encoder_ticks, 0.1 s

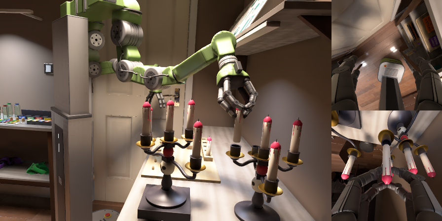R joints 79 10 60 51 10 -107 -22, 96 -812 1117, -32 -56 -77, 87 -49 0, 15, tips 18 -15 147, 18 16 147, -18 6 143, -18 -6 143. L joints -2 -4 91 7 142 115 -116, 546 180 966, 0 0 -100, 17 -99 0, 126, tips 18 74 147, 18 -74 147, -18 -74 147, -18 74 147. Torso joints 788. Base. Camera -474 -1161 1217, 63 75 -17, 77 -64 4
2945,2164,2731,2624,2156,828,1799,15,18,-15,147,18,16,147,-18,6,143,-18,-6,143,2025,2003,3084,2123,3663,3354,728,126,18,74,147,18,-74,147,-18,-74,147,-18,74,147,788,0,0,2048

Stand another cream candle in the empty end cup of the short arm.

2946,2162,2731,2624,2158,830,1800,0,19,-2,142,17,-2,140,-18,-2,140,-18,1,140,2025,2003,3084,2123,3663,3354,728,126,18,74,147,18,-74,147,-18,-74,147,-18,74,147,788,0,0,2048
